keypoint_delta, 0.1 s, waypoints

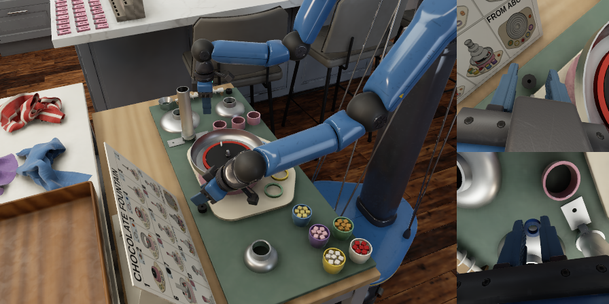R -102 752 1143, -1 100 0, 2 0 -100, 22. L -98 750 713, -58 75 33, 49 0 87, 41. Base. Camera 835, -2 64 76, 100 3 0

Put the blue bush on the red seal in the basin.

R514455427502499479501500524 L500500500501500500501501500 B500500500
